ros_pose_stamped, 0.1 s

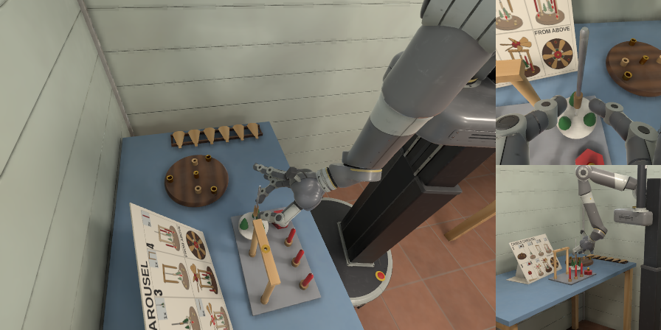R 470 197 161, 77 6 -64, 8 -100 0, 29, tips 0 -28 176, 30 121 160, 0 25 178, -30 121 160. Base. Camera 548 573 774, -4 -65 -76, -100 -1 6
pose: {position: {x: 0.4699, y: 0.1971, z: 0.1610}, orientation: {x: -0.904, y: -0.036, z: -0.425, w: 0.016}}
gripper: {position: 0.0290}
thumb: {thumb_x: 0.0000, thumb_y: -0.0277, thumb_z: 0.1758}
index: {index_x: 0.0303, index_y: 0.1215, index_z: 0.1599}
middle: {middle_x: 0.0000, middle_y: 0.0246, middle_z: 0.1780}
ring: {ring_x: -0.0303, ring_y: 0.1214, ring_z: 0.1600}
base: {forward: 0.0000, left: 0.0000, turn_left: 0.000}

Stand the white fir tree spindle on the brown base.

pose: {position: {x: 0.4816, y: 0.1974, z: 0.1507}, orientation: {x: -0.904, y: -0.036, z: -0.425, w: 0.016}}
gripper: {position: 0.0252}
thumb: {thumb_x: 0.0000, thumb_y: -0.0248, thumb_z: 0.1753}
index: {index_x: 0.0303, index_y: 0.1239, index_z: 0.1576}
middle: {middle_x: 0.0000, middle_y: 0.0202, middle_z: 0.1769}
ring: {ring_x: -0.0303, ring_y: 0.1239, ring_z: 0.1575}
